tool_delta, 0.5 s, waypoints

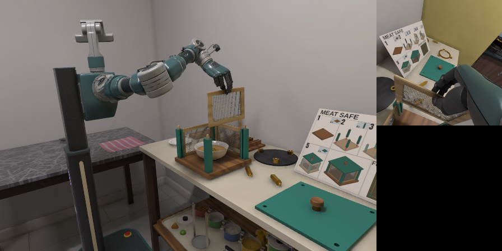R 159 108 1023, 29 95 13, 55 -5 -84, 1, tips 15 37 124, 24 53 125, 6 53 126, -10 42 56, -22 41 51. Base. Camera 476, -1 24 97, 100 5 0

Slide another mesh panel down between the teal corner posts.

R494504505500500500499t502515494i498492497m499491496r500500501l501500501 B500500500
